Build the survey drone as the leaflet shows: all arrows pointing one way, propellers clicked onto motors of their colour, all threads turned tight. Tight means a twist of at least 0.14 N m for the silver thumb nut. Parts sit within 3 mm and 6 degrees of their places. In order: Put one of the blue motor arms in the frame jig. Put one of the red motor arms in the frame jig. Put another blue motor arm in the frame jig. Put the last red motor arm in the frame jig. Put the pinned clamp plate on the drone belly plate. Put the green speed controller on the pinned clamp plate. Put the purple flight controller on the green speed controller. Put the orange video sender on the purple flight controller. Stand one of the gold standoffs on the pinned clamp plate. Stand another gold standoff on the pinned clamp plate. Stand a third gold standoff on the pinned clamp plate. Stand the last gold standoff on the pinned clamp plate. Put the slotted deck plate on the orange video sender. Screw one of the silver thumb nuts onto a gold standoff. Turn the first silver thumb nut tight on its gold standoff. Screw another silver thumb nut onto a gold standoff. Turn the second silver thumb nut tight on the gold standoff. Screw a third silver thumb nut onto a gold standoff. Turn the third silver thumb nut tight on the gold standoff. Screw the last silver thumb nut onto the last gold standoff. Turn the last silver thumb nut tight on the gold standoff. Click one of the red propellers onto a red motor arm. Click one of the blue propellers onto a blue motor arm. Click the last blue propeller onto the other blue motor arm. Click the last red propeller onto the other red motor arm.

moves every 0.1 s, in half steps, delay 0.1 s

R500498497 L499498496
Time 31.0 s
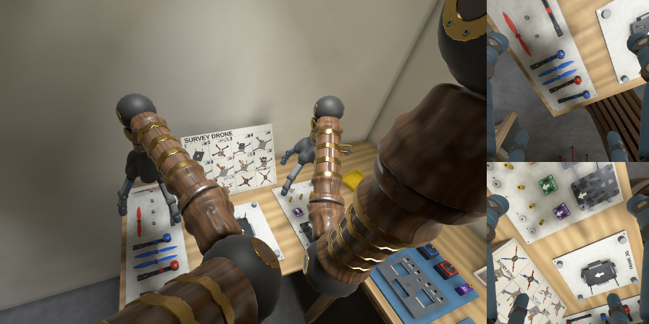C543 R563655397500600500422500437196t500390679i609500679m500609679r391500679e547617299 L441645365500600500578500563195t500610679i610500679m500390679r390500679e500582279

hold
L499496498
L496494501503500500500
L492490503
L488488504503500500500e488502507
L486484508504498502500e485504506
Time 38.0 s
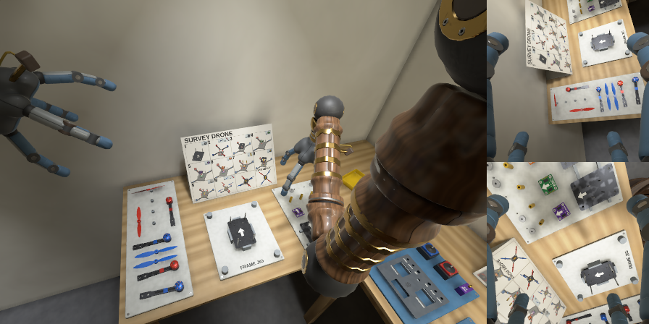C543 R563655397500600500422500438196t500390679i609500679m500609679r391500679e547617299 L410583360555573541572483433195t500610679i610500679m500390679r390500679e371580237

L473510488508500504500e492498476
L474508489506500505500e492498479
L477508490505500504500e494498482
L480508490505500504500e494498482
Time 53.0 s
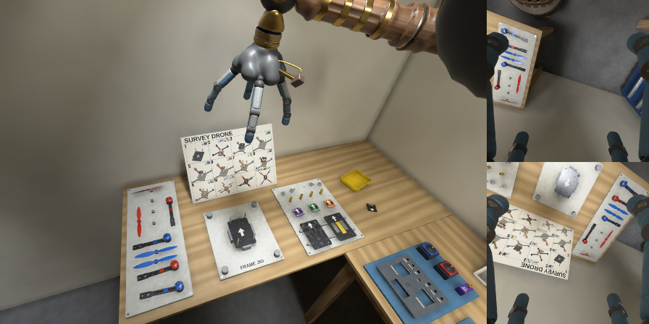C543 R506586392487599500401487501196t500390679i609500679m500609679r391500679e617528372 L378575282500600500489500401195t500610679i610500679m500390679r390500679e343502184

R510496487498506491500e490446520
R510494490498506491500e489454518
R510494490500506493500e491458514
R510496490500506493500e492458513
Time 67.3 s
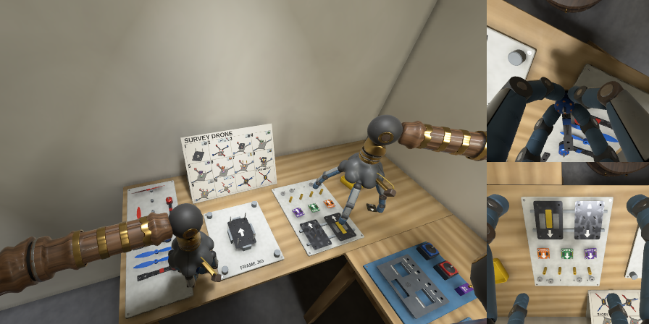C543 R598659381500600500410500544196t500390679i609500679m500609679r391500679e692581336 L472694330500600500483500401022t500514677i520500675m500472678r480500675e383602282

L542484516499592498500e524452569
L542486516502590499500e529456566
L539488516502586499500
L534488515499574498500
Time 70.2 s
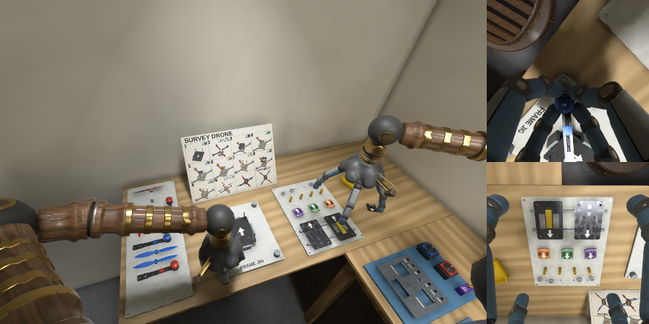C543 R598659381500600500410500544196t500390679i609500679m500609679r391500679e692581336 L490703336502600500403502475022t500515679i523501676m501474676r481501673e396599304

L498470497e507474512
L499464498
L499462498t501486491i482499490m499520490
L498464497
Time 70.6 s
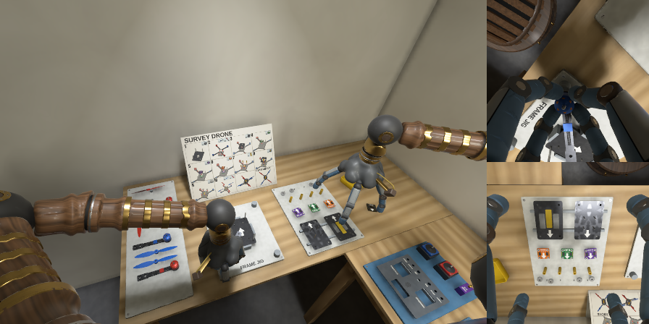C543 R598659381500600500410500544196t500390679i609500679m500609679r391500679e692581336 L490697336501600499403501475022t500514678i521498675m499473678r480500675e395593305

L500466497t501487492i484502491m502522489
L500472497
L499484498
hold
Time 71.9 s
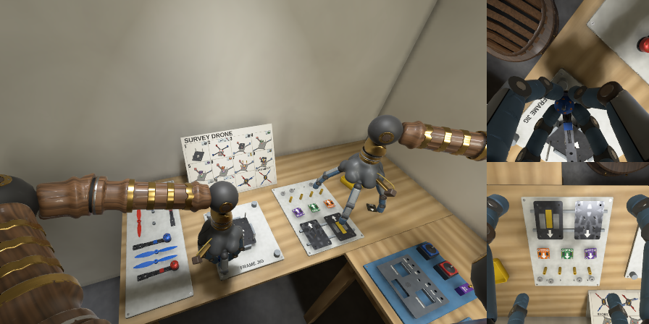C543 R598659381500600500410500544196t500390679i609500679m500609679r391500679e692581336 L488690338496599484403493477022t500514678i521499675m500473678r480500675e400589311

L496500501494502502500
hold
hold
hold
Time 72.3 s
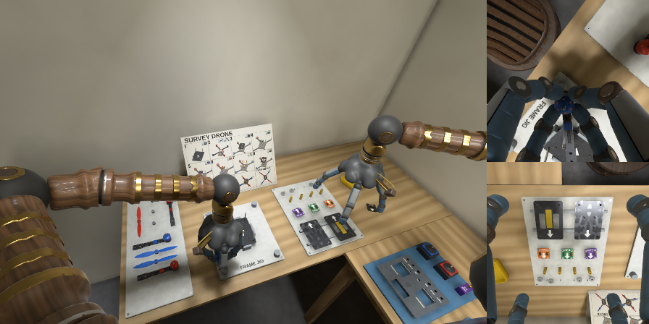C543 R598659381500600500410500544196t500390679i609500679m500609679r391500679e692581336 L487690338495598480403490478022t500514678i521499675m500473678r480500675e401588312

L510498493
L520500490502498499500t501487492i483502491r510495495
L517502490
L508502494
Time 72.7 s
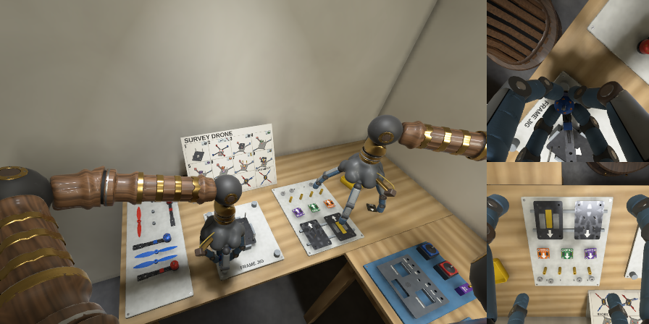C543 R598659381500600500410500544196t500390679i609500679m500609679r391500679e692581336 L490690337495598481403491477022t500514678i521499675m500473678r480500675e402589314

L502504496
L499506496
L498508497
L499510498
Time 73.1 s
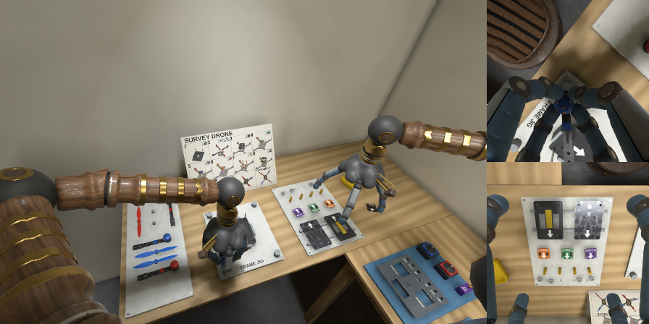C543 R598659381500600500410500544196t500390679i609500679m500609679r391500679e692581336 L491692337495598480403491477022t500514678i521500675m501473678r480499675e403590314

L500514497
L499520496t501487492i482502489r509496495
L498532497t501487492
L498540497t501486492i481501488m500521489r508496496e508522504
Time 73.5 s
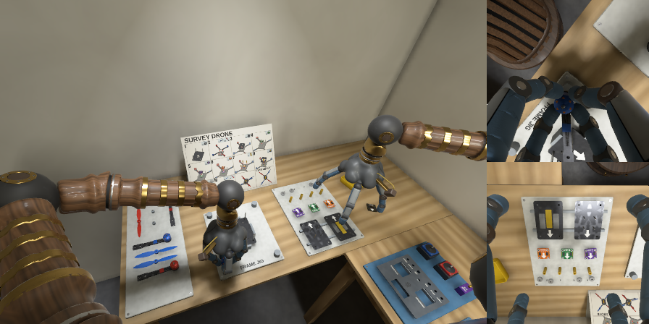C543 R598659381500600500410500544196t500390679i609500679m500609679r391500679e692581336 L491696337496598481403491477022t500515678i522501676m502473677r481500674e403593313

L498540497t502485491i480499488m499519491e509520506
L499536498t502484490m497518491r507497498
L499524498498502501500t502485491i486496492m496520490
L496514498498504501500i487496493m496521489r511501495
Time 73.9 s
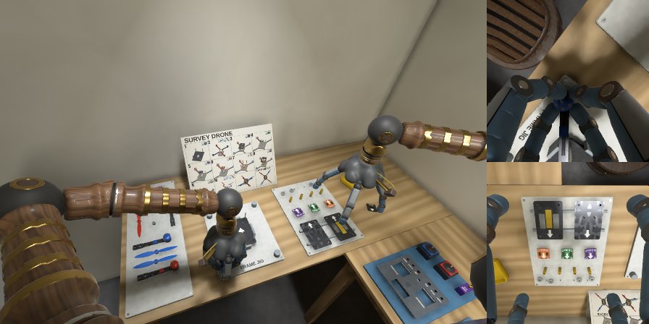C543 R598659380500600500410500544196t500390679i609500679m500609679r391500679e692581336 L491703337496598481403492477023t500516679i519503674m504473677r482499673e404596314

L496516498
hold
hold
L496504498
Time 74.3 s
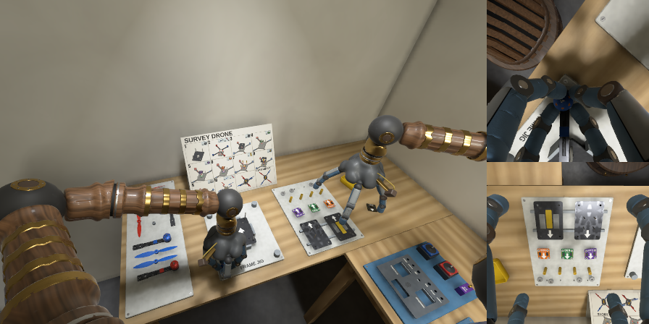C543 R598659380500600500410500544196t500390679i609500679m500609679r391500679e692581336 L491703337496598481403492479023t500516679i520503674m504473677r482499673e404597314

L496494498
L499478498
L499466498
L500462497
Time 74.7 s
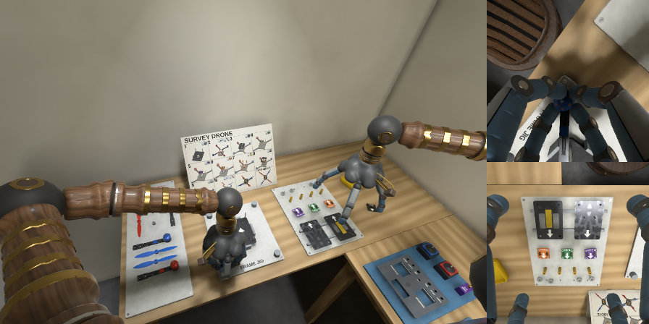C543 R598659381500600500410500544196t500390679i609500679m500609679r391500679e692581336 L491700337495598481403491479023t500515678i519503674m502473678r481499674e403594314

L499462496500500500500i489498494m499522489r513500493e500474503
L498466497
L498474497
L499486498i489499494m501522488
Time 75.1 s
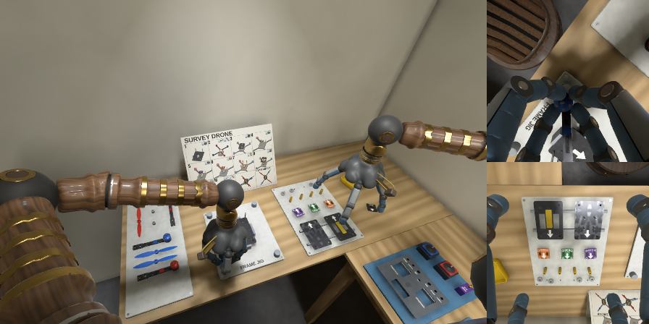C543 R598659380500600500410500544196t500390679i609500679m500609679r391500679e692581336 L491692337495598481403491479023t500515678i519502674m501473678r481500674e402589314

hold
hold
hold
L494504495499490498500i489499494r513499492
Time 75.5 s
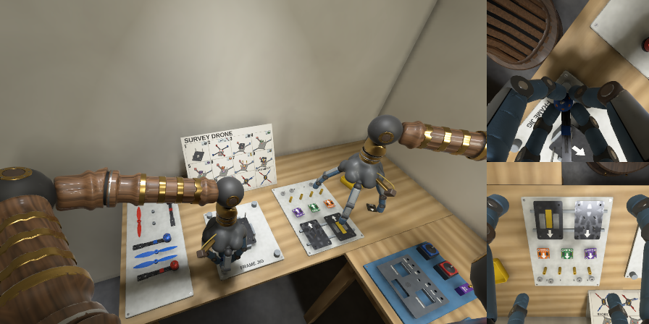C543 R598659381500600500410500544196t500390679i609500679m500609679r391500679e692581336 L491691337495598481403491479023t500515678i519502674m502473678r481500674e402589314

L484512492498478497500
L469524488494462495500
L456534485488446494500e455536439
L448542484482434493500e457542432
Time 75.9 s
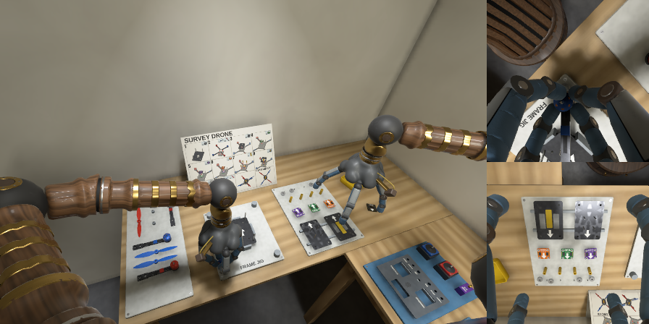C543 R598659381500600500410500544196t500390679i609500679m500609679r391500679e692581336 L486695335502597476410492458023t500515678i519503674m502473678r481499674e395595304

L446544485481432494500e459544428
L455538486482442496500e470540440
L463530488483454498500t499486492i489500495m501522488r514498492
L476524491487470500500
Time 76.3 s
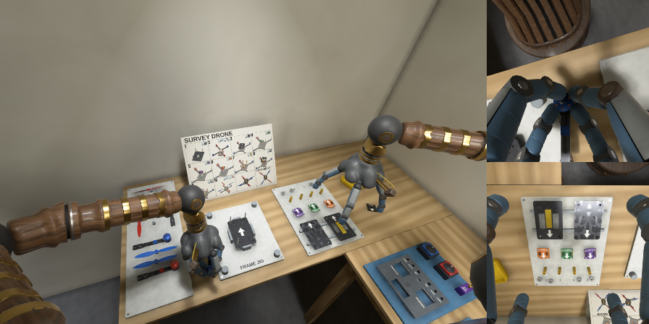C543 R598659380500600500410500544196t500390679i609500679m500609679r391500679e692581336 L476704332519593468438486423023t500515678i519503674m502473678r481499674e388603290

L486520495493484500500
L495520496498492501500
L498522497t499487492i488498493m498523487r513500492
L499520498
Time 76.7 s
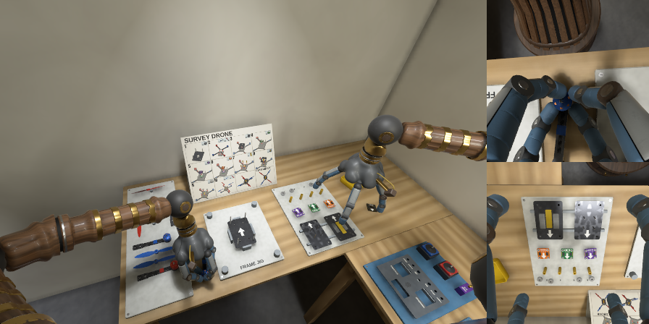C543 R598659381500600500410500544196t500390679i609500679m500609679r391500679e692581336 L474709331523591466448482417022t500515678i519504675m505473678r482497673e388607288

L499514498
L500506497
hold
Lt499487492i488497494m496523487r513501492
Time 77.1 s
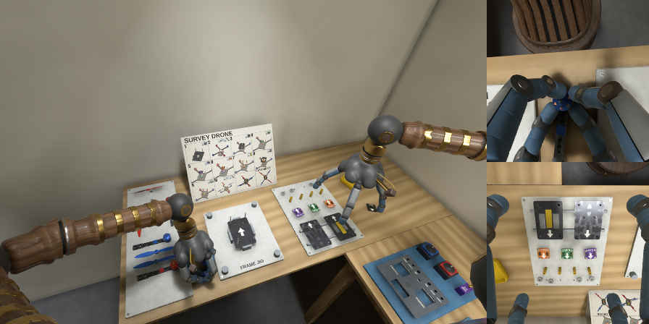C543 R598659381500600500410500544196t500390679i609500679m500609679r391500679e692581336 L474712331523591466448482417022t500515678i519504674m505473678r482498673e388608288

hold
L500502497500500500500t499490495i491497496m497518491r510501495
Lt500497498i497499498m499506497r503500498
Lt500501500i501500500m500499500r499500500
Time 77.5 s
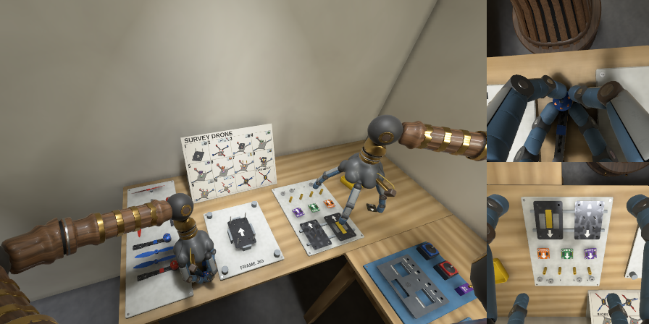C543 R598659381500600500410500544196t500390679i609500679m500609679r391500679e692581336 L474712332523591466448482417023t500515678i519504674m505473678r482498674e388608288

Lt500501500i502500500
Lt500502500i502500501m500498500r498500501
Lt500502500i503500501m500498500r497500501
Lt500508500i509499502m499494500r492500501
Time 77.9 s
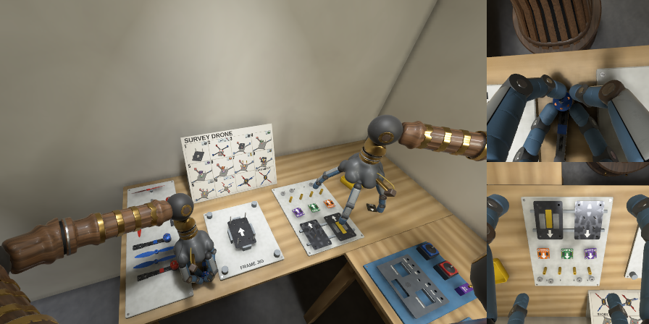C543 R598659381500600500410500544196t500390679i609500679m500609679r391500679e692581336 L474712332523591466448482417028t500518678i520504674m505470678r480498674e388608288

L498500497t500513500i515497504m498494500r489501503
Li516496504m497496500r490501503
Li508497503m497500500r494502503
L500496497i501499502m497502501r498501503
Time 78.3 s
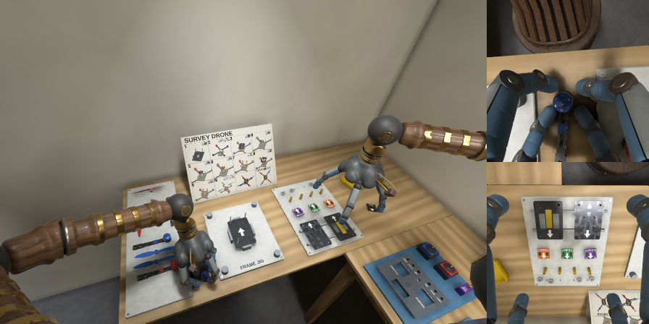C543 R598659381500600500410500544196t500390679i609500679m500609679r391500679e692581336 L474712331523591466448482417045t500530678i536501678m502465678r471499676e388608288

L500486497i496500501m498504500r498501503
L499474498i495500500m499503500r498501502e496480505
L500466497505500504500
L502466496510498507500
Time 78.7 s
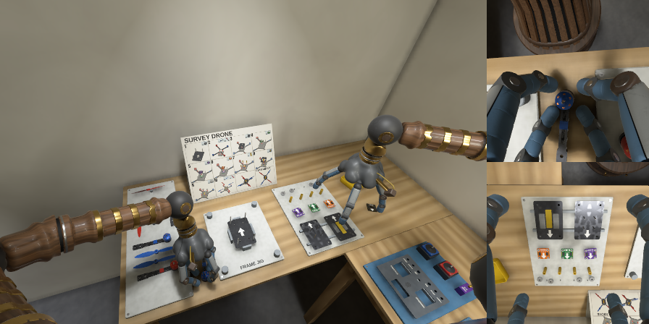C543 R598659381500600500410500544196t500390679i609500679m500609679r391500679e692581336 L474707331522592467448483416042t500531678i531500679m500469679r469500679e387604289

L502474496519496516500r500500499
L505484496530494523500r501500499
L509488496534494525500
L506488495532494523500
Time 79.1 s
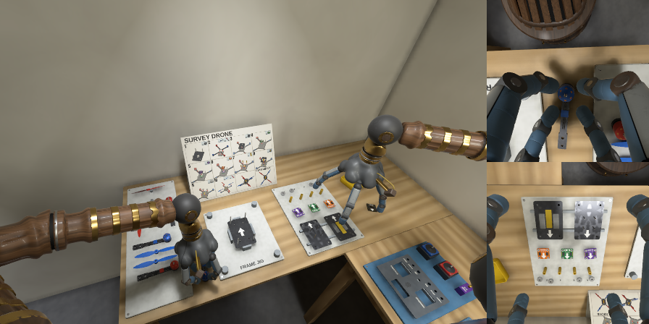C543 R598659380500600500410500544196t500390679i609500679m500609679r391500679e692581336 L475703332508599487453492412042t500531678i531500678m500469679r469500678e386597290

L505492496525494516500
L502494496516496508500
L500498497508498504500
hold
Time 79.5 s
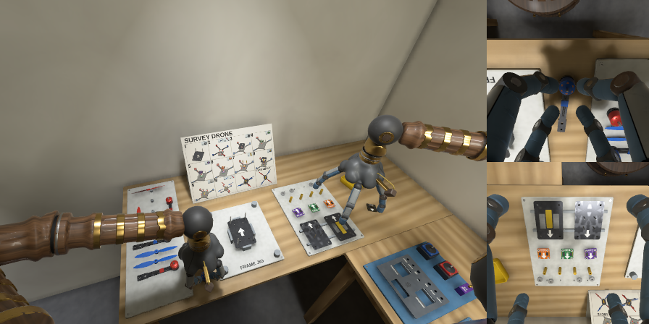C543 R598659381500600500410500544196t500390679i609500679m500609679r391500679e692581336 L475702332500600500457500410042t500531678i531500678m500469679r469500678e386597290

hold
hold
L499510498500508500500
L500524497500514500500e504502509
L500538497500516500500
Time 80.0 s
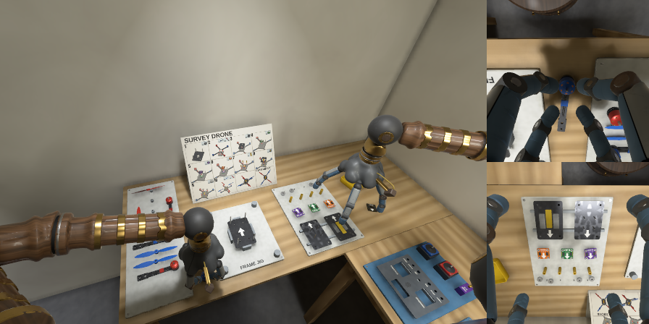C543 R598659381500600500410500544196t500390679i609500679m500609679r391500679e692581336 L475704332500600500453500412042t500531678i531500678m500469679r469500678e387597292

L500542497499514498500
L500534497499508498500
L500520497
L499508498
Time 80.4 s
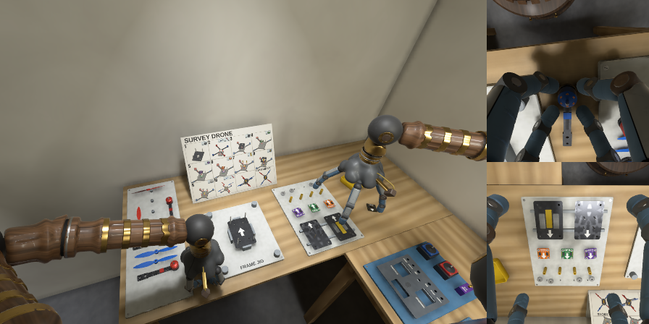C543 R598659381500600500410500544196t500390679i609500679m500609679r391500679e692581336 L476712332500600499446500416042t500531678i531500678m500469679r469500678e389601293

hold
hold
Lt500498500i498500500m500502500r502500500
Lt500496500i496500500m500504500r504500500
Lm500504500
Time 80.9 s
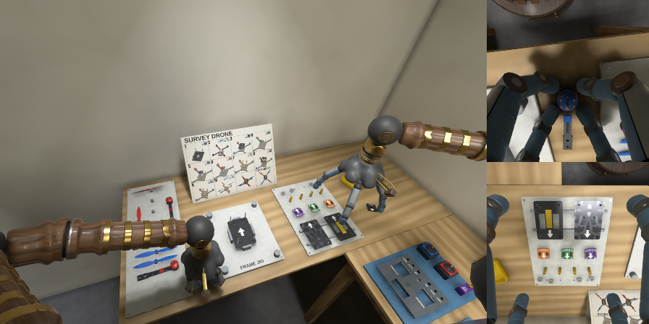C543 R598659381500600500410500544196t500390679i609500679m500609679r391500679e692581336 L476713332500600500446500416039t500529678i529500679m500470679r471500678e389601292

Lt500496500i496500500m500505500r504500500
Lt500496500i496500500m500505500r504500500
Lt500496500i496500500m500505500r504500500
Lt500496500i496500500m500505500r504500500
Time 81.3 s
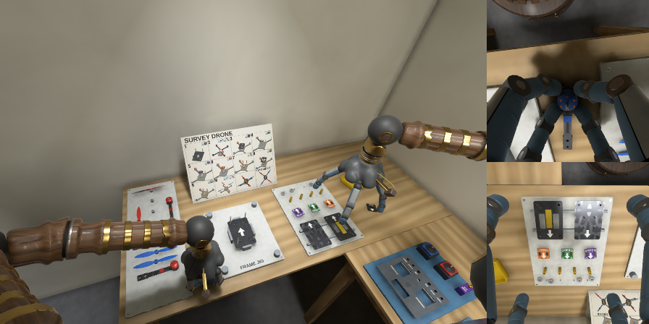C543 R598659381500600500410500544196t500390679i609500679m500609679r391500679e692581336 L476713332500600500446500416029t500524679i525500679m500476679r475500678e389601292

Lt500496500i496500500m500505500r504500500
Lt500501500i495500500m500502500r504500500
Lt500501500i500499500m500500499r504500500
Lt500494497i492500496m500509495r507500496
Lt500487494i483500490m500518490r516500491
Lt500483491i476500486m500525486r522500486
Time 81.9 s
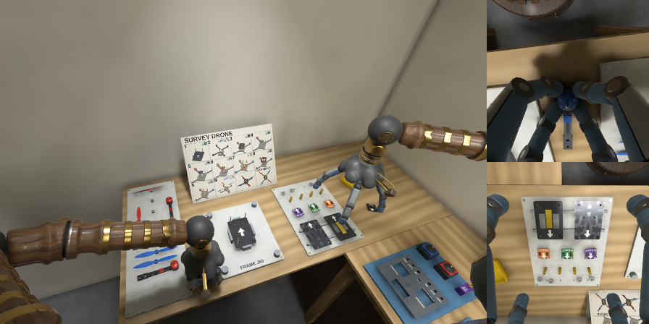C543 R598659381500600500410500544196t500390679i609500679m500609679r391500679e692581336 L476713332500600500446500416023t500521678i522500679m500479678r479500678e389601292

hold
hold
L500484497
L503466498501504502500
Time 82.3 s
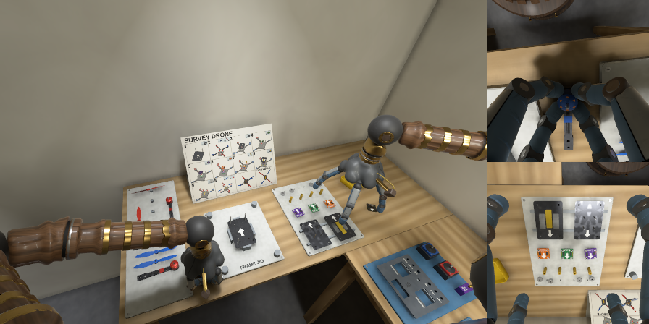C543 R598659381500600500410500544196t500390679i609500679m500609679r391500679e692581336 L476711332500600499446500416022t500521678i521500678m500479678r480500678e388601292

L512444503501520502500e505454524
L526430511500538500500e512434539
L538430517499554498500e525434551
L544440519500566500500e535442556
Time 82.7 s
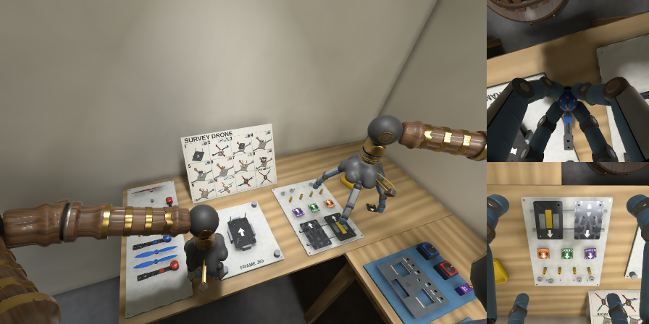C543 R598659380500600500410500544196t500390679i609500679m500609679r391500679e692581336 L481698335500600500426500433022t500521678i521500678m500479678r480500678e391588300

L540456517500560500500e535454551
L532470513500546500500e529468538
L520482507500532500500e518482524
L510490503499520498500e508490511
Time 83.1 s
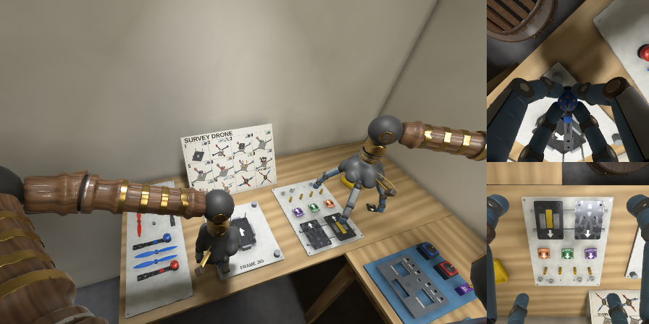C543 R598659381500600500410500544196t500390679i609500679m500609679r391500679e692581336 L488691338499600500406499465022t500521678i521500678m500479678r480500678e397580309

R498498497 L503496500r520499488e502498503
Le501500502
L500500497
hold
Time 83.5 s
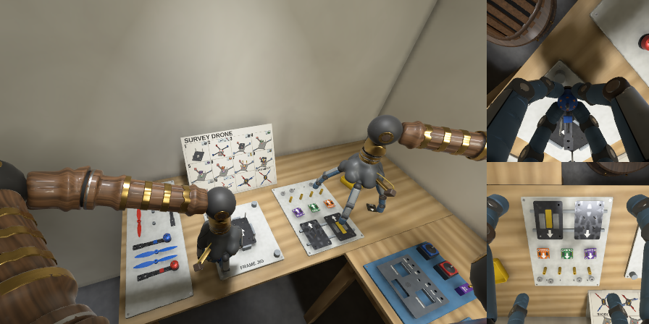C543 R598659381500600500410500543196t500390679i609500679m500609679r391500679e692581336 L489690338500600499405500468022t500521678i521500678m500479678r480500678e398580309

L502498496
L508498491
L516500488
L516502491
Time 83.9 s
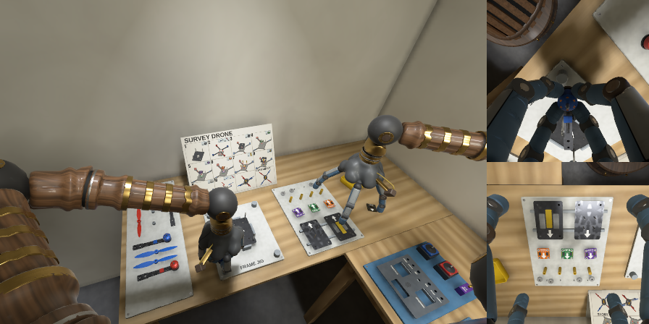C543 R598659381500600500410500544196t500390679i609500679m500609679r391500679e692581336 L491690337500600499405500468022t500521678i521500678m500479678r480500678e399581310

L510502493
L504502495
L500504497
L499506498
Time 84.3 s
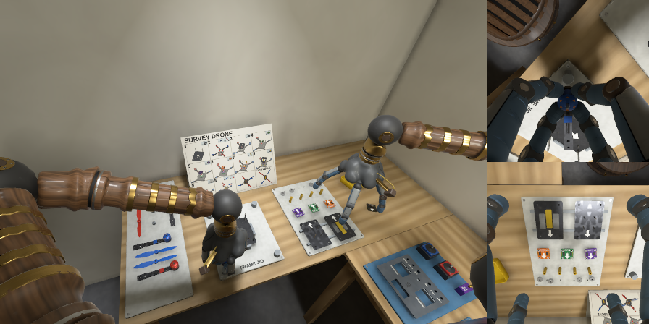C543 R598659381500600500410500544196t500390679i609500679m500609679r391500679e692581336 L493691337500600499405500468022t500521678i521500678m500479678r480500678e400582311

L499506498
L499506498
L499508496
hold
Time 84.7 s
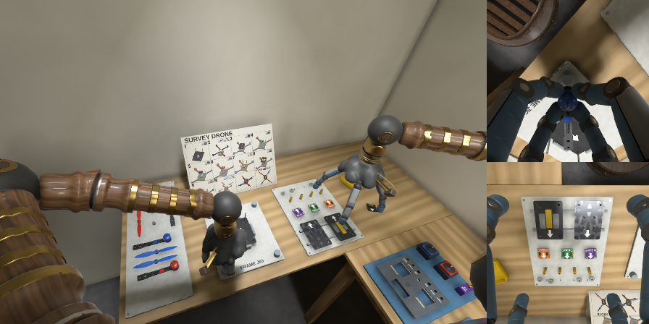C543 R598659381500600500410500544196t500390679i609500679m500609679r391500679e692581336 L493693337500600499405500468022t500521678i521500678m500479678r480500678e400583312

hold
hold
hold
L499508498
L499518498i478499487m501524486r519498489
